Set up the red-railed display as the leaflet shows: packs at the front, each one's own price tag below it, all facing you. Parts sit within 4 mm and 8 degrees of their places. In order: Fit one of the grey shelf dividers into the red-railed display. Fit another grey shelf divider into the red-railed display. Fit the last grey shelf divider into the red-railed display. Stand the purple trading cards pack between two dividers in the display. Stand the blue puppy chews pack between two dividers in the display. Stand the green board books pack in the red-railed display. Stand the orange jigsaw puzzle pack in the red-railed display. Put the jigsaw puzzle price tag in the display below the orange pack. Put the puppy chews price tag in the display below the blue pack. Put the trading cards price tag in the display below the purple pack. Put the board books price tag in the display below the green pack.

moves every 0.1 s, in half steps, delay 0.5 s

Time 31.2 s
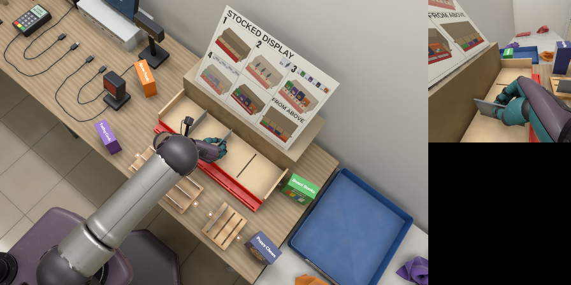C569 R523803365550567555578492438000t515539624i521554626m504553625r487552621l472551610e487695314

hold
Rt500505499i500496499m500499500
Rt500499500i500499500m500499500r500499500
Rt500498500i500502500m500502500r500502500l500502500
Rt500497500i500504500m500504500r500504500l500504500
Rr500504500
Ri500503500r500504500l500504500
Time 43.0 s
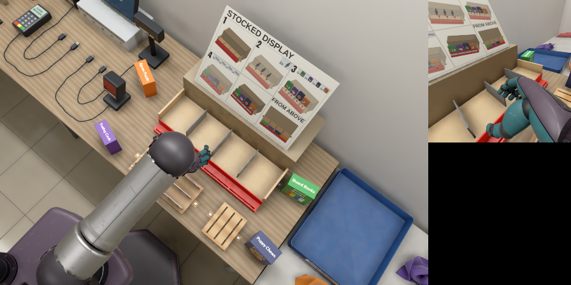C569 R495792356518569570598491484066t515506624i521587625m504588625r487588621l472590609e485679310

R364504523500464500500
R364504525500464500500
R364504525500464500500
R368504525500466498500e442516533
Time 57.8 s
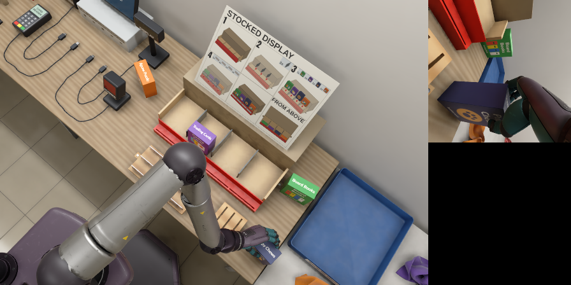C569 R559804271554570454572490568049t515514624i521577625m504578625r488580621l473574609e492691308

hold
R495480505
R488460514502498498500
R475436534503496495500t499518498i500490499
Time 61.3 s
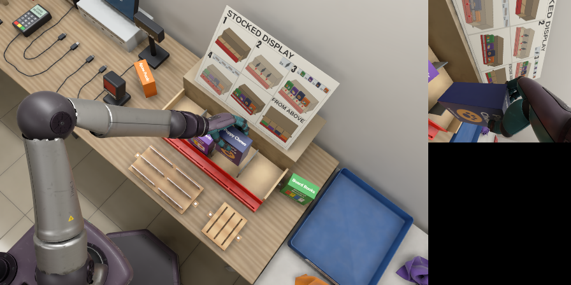C569 R529754349560570461561491579049t515513625i521576626m504578625r487579621l472573609e429653317

R502554500503504504500
R502572498
R501584496
R499588496
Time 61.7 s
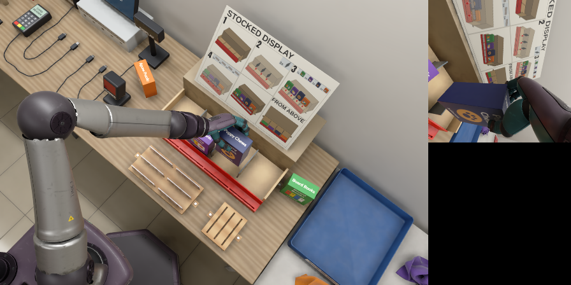C569 R529754348560570461561491579049t515513625i521576626m504578625r487579621l472573609e429653317

R499588496
R499588496
R499578496
R499566496
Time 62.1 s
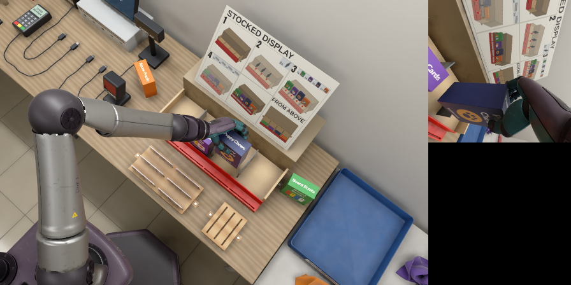C569 R529764349558571461563492578049t515513625i521576626m504578625r487579621l472573609e431658322

R500546498
R499532496
hold
R499504496
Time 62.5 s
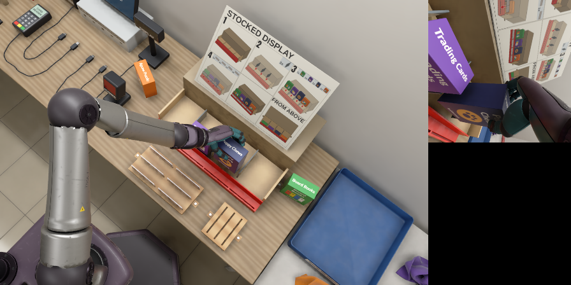C569 R529779348558571461563492578049t515513625i521576626m504578625r487579621l472573609e435669328

hold
hold
hold
R500498498
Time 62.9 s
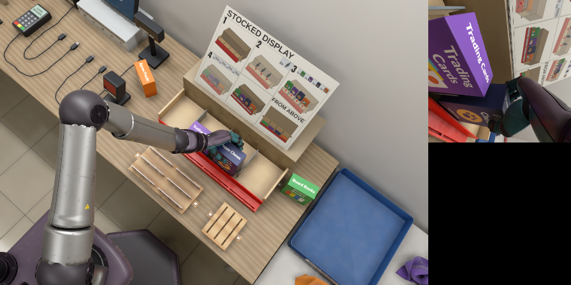C569 R529788349558571461563492578049t515513625i521576626m504578625r487579621l472573609e437677332

hold
R500498500
hold
R500498498
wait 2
R499500496t499510499i500495499m500497499r500499500
Rt500499500i500499500m500499500r500499500
Rt500498500i500502500m500502500r500502500l500502500
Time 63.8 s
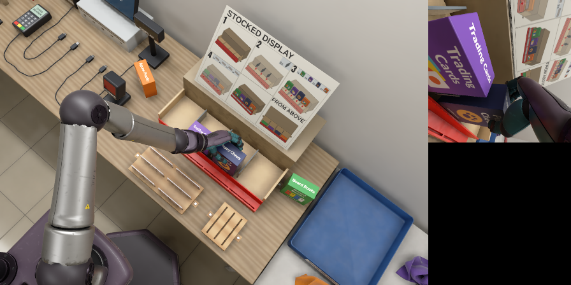C569 R529788349558571461562492578049t514513624i521576626m504578625r487579621l472573609e437677332

Rt500497500i500505500m500505500r500505500l500505500
Rt500497500i500508500m500506500r500506500l500512500
R502498498t501498500i500505500m500504500r500503500
Rt501501500
Rl500502500
R501488496t500496500i500506500m500506500r500505500l501505500
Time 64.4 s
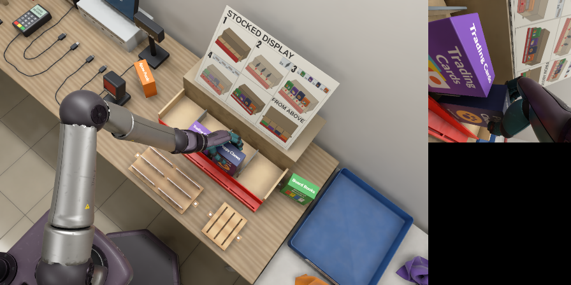C569 R529788349558571461562491578053t514510624i521577625m504579625r487580621l472574609e437677332

R499468496
R501448496t500496500
R501436494r500502500l500502500
R509440482l499502500
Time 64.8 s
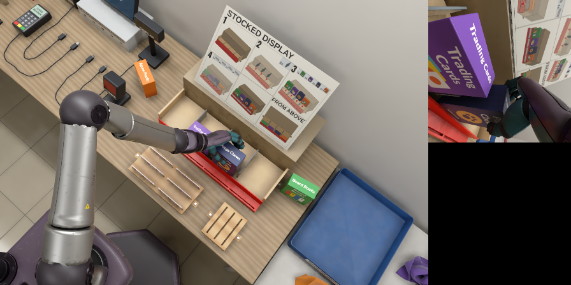C569 R529788349558571461562492578060t515509624i521583626m504584625r487584621l472585610e437677332

R521458464502498500500
R541480439504498497500
R560500416504496497500
R576514405505494495500
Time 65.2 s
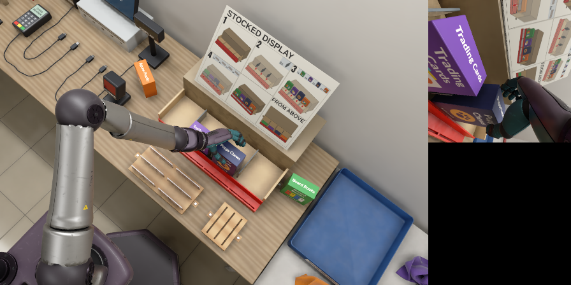C569 R529783349558571461562491578069t515505625i521589626m504589625r487589621l473590609e436674331

R588522405507492495500
R600528412509492495500
R607530423509492495500
R616532437507490495500
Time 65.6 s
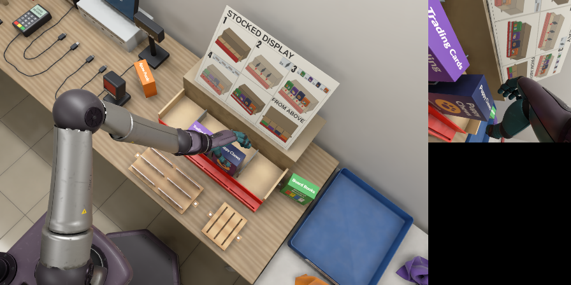C569 R533776342559571462562490578070t515504625i521589626m504589625r487590621l472591608e439667327

R622532453507490495500
R627532470507490495500
R631530486509492495500
R630530500507492495500
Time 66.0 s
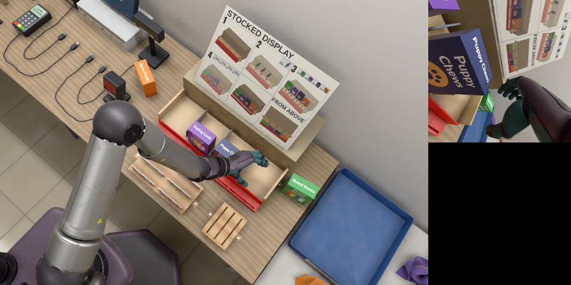C569 R549780327563571467558485580070t515504625i521589626m504589625r487590621l472591608e459667321

R625530513507494495500
R608532518505494495500
R582532520505496495500
R551526514504496497500
